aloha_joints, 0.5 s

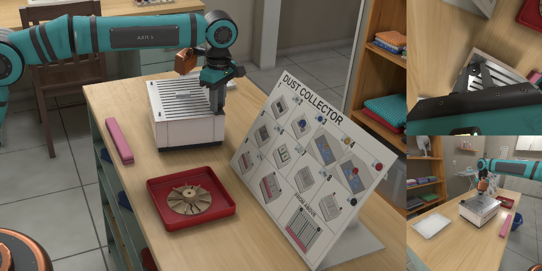R joints 34 20 71 0 89 -132, 722 -444 132, 0 0 -100, -99 -14 0, 27. Camera -144 -1240 775, 60 59 -54, 70 -71 1
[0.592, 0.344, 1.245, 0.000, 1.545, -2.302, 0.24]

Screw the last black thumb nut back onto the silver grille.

[0.593, 0.343, 1.247, 0.001, 1.545, -1.149, 0.00]
